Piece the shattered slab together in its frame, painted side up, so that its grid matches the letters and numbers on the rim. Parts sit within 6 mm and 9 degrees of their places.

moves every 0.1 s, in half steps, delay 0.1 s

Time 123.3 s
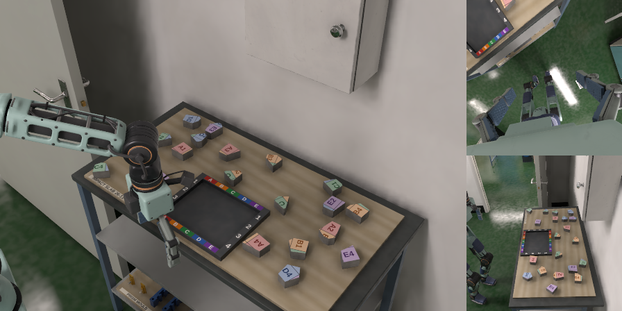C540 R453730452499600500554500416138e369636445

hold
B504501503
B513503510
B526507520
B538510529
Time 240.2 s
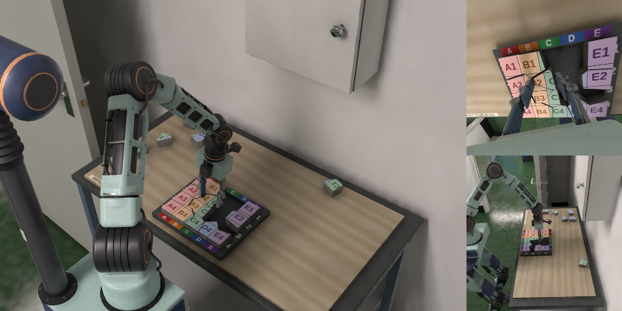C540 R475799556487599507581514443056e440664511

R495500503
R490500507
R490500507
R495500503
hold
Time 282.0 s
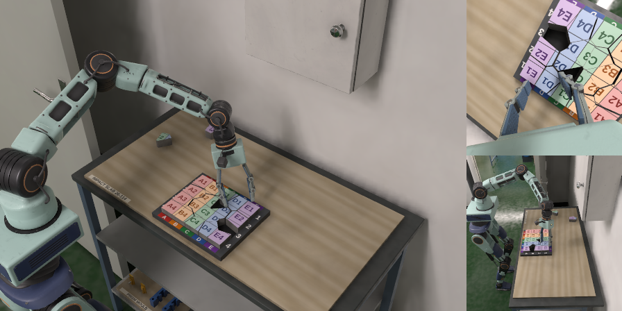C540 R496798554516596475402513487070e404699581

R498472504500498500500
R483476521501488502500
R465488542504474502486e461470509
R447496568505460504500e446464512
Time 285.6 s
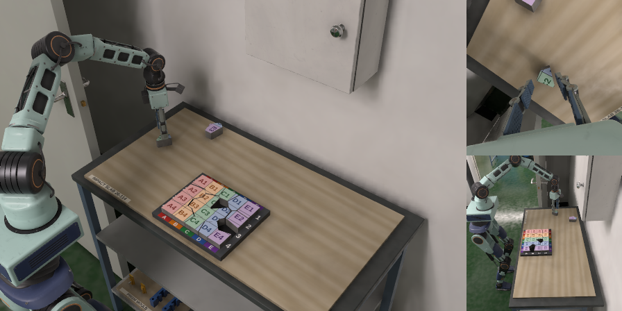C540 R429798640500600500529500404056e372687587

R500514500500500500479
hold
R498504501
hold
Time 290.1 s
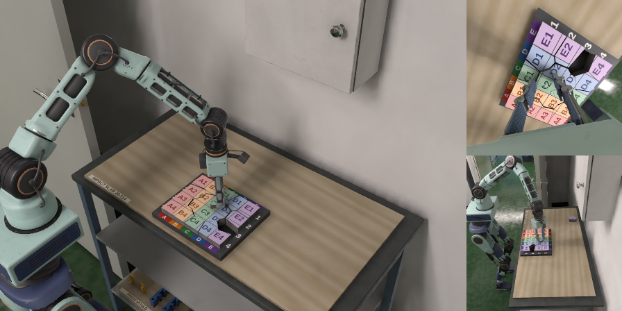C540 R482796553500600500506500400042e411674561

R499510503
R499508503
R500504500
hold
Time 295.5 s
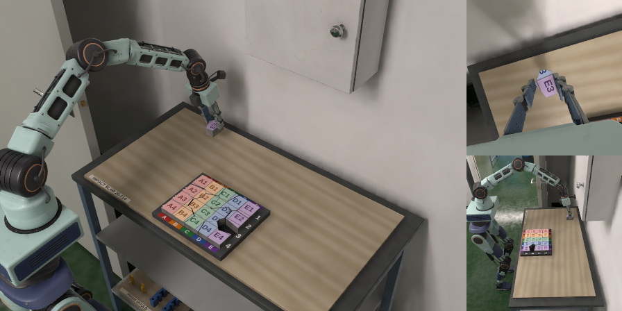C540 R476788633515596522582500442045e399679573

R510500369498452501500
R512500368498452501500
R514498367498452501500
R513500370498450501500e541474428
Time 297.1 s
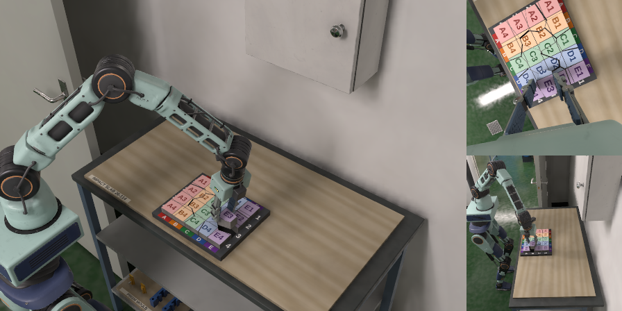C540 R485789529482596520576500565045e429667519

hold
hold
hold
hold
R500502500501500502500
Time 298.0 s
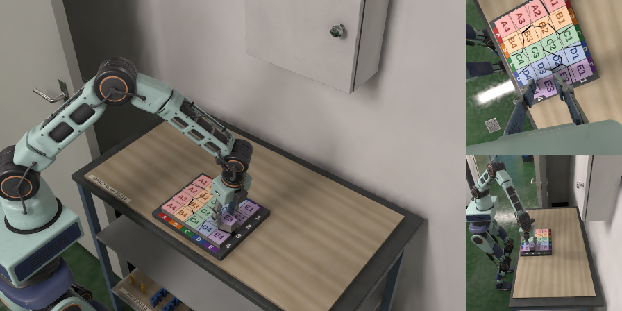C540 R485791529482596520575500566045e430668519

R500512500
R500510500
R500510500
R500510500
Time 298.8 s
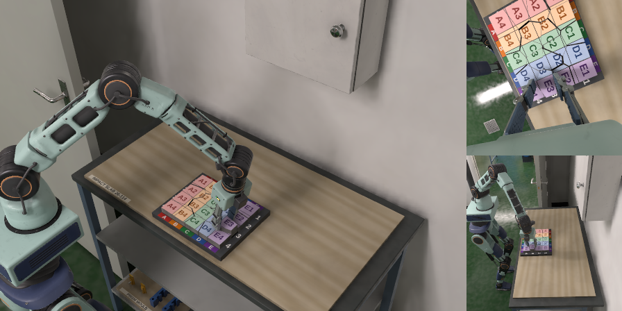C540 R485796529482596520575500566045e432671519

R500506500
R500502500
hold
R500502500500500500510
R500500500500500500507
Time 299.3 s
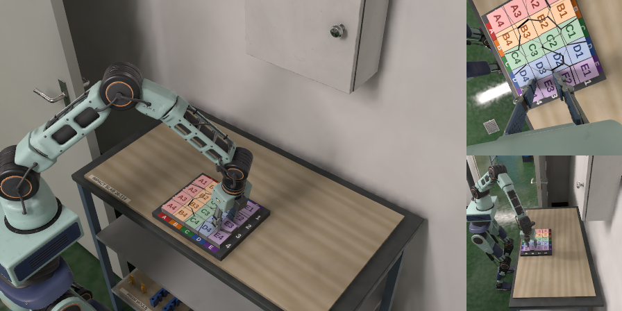C540 R485797529482596520575500566045e432671519

hold
R499500498
hold
hold
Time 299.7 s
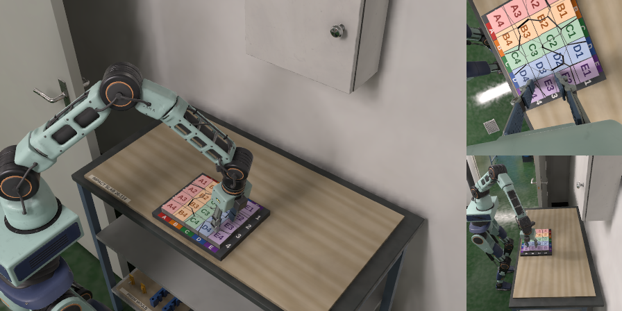C540 R485797529482596520575500566052e432671519

R500498500
R500486500
R498466497
R486430483495500496500
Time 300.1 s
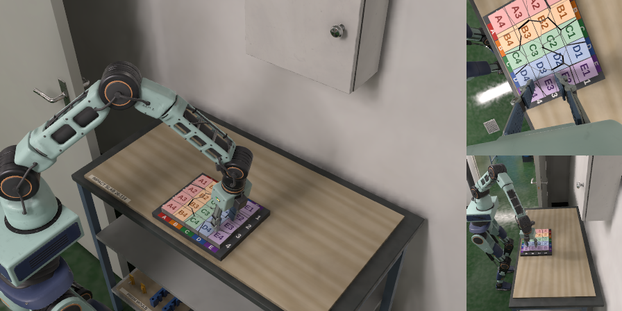C540 R485794528482596520575500566052e431669519

R473398465489500490540
R456384447484498487540
R446392435480498484540
R448424436480500484540e401432498
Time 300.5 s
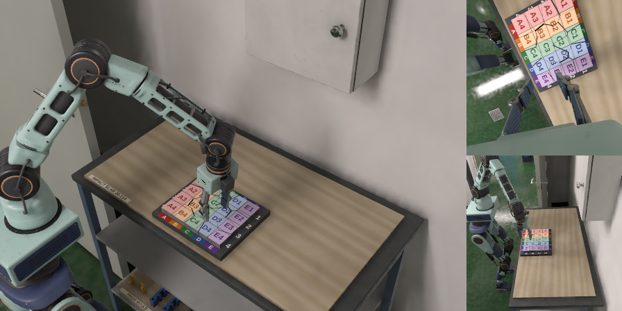C540 R477771518493599509575499566072e410650517

R457458445484500487540e425456499
R473484463487500492540
R486496478493500497538
R496500493
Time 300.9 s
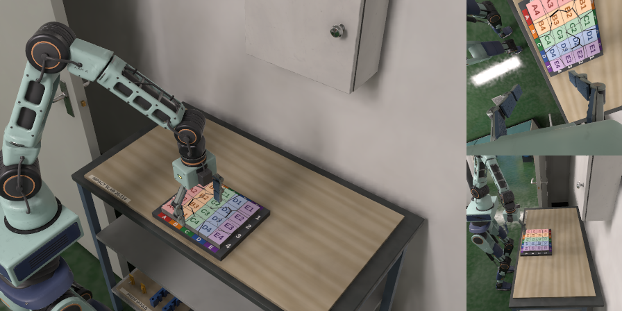C540 R470765509501600501575499566128e399644517

R499500498498500501500
hold
hold
hold
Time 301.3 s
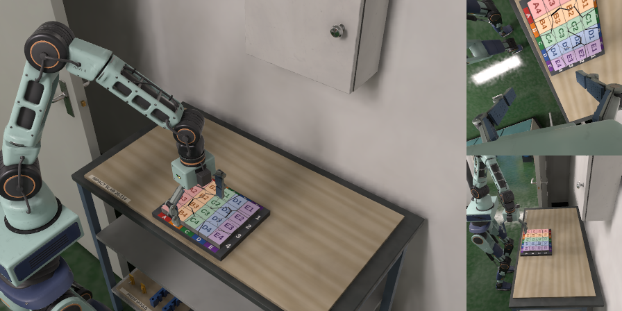C540 R470765509500600500575500566138e399644517

hold
hold
hold
hold
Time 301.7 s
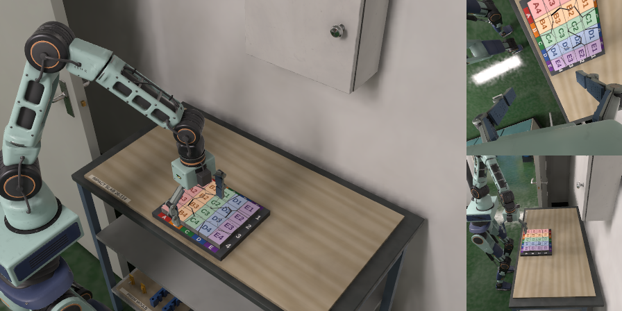C540 R470765509500600500575500566138e399644517

hold
hold
hold
hold
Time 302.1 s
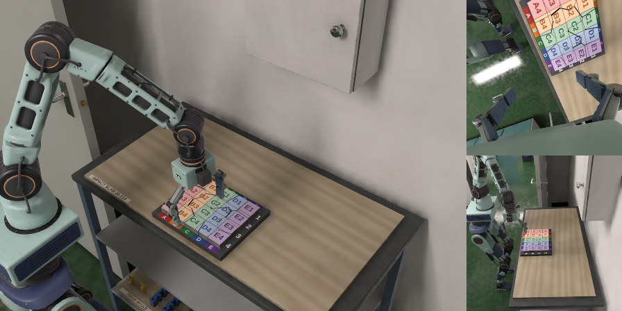C540 R470765509500600500575500566138e399644517

done
